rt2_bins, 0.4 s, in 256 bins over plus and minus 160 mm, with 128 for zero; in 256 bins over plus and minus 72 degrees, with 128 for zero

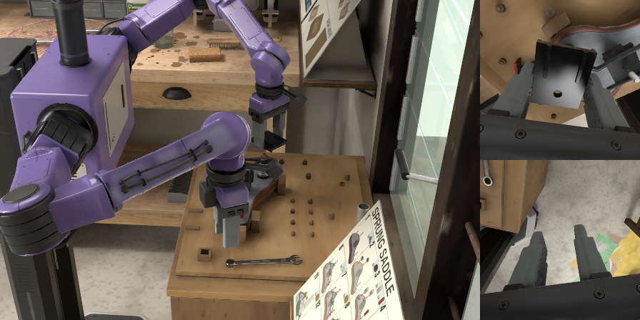R 409 -350 1038, 0 0 -100, 42 -91 0, 34. L 475 134 965, 1 0 -100, -69 -72 -1, 58. Base. Camera 490 -1301 1793, -5 85 -53, 100 6 1

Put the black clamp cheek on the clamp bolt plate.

0 128 128 128 128 128 128 164 76 94 138 128 129 77 121 128 128 128
